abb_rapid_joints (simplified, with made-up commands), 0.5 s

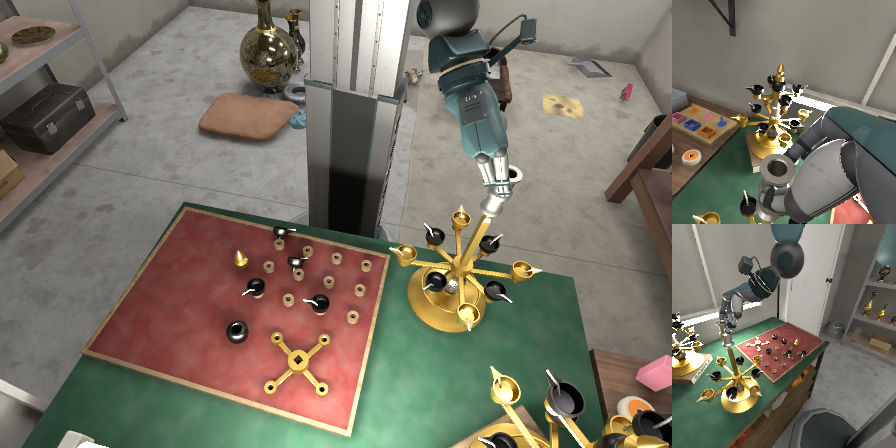R joints -43 55 127 -49 46, 394 356 335, -7 53 -85, 99 13 0, 11, tips 16 29 124, 15 65 125, 7 45 63. Torso joints 970. Base. Camera 844 251 700, -61 -19 -77, -33 94 3
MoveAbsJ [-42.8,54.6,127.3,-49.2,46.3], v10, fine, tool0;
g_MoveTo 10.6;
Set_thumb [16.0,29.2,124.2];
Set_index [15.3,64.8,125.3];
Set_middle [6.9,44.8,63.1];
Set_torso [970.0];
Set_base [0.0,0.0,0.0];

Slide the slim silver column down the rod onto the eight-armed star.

MoveAbsJ [-42.7,58.4,125.2,-51.0,46.2], v50, fine, tool0;
g_MoveTo 0.0;
Set_thumb [17.7,41.3,121.1];
Set_index [17.0,52.6,122.0];
Set_middle [6.9,44.9,63.1];
